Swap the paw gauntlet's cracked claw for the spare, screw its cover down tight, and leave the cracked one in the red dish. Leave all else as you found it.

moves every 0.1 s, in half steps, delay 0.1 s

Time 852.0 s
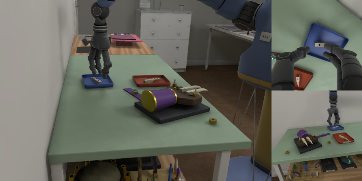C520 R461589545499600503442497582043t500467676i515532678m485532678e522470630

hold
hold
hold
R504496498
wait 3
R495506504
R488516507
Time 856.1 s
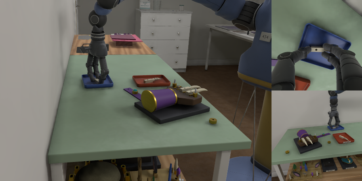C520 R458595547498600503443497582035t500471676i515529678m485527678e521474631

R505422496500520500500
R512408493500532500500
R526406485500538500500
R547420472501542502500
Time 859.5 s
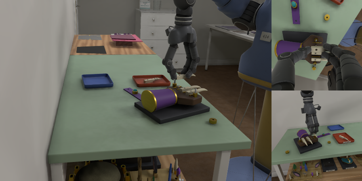C520 R541573497503600501586497551034t500471676i515529678m485527678e534455602

hold
R502512499500506500500
R502526499500510500500
R503528501500510500500
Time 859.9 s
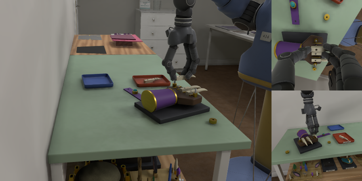C520 R541576497503600501588497548034t500471676i515529678m485527678e532457601

R503522501501510502500
R504510500
R504502498
R502498499500500500500
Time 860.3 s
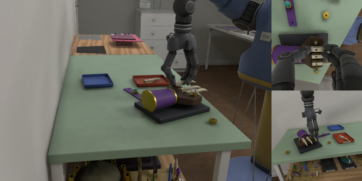C520 R541579497502600501590497544034t500471676i515529678m485527678e531459600

hold
hold
hold
hold
R504500498500498500500
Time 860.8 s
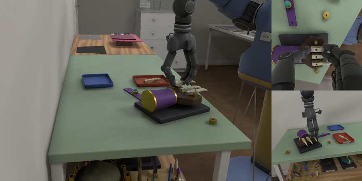C520 R541579497503600501590497544034t500471676i515529678m485527678e531459601

R502504499500494500500
R502506499500492500500
R502508499
R502508499
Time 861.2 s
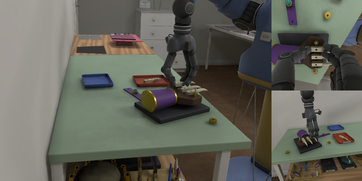C520 R541581497503600501588497548034t500472676i515529678m485527678e531460600

R502498499
R504494498
hold
hold
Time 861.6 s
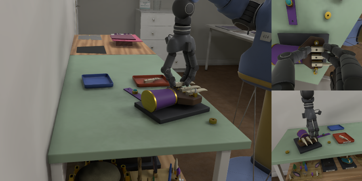C520 R541581497503600501588497548034t500472676i515529678m485527678e531460600

hold
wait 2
R502502499t500504499i500493498m500497499
R502506499
R502508499
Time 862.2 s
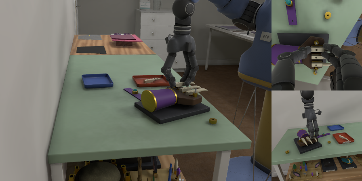C520 R541581497503600501588497548034t500471676i515529677m485527678e531461600

R503506501
R503506501
R503508501
hold
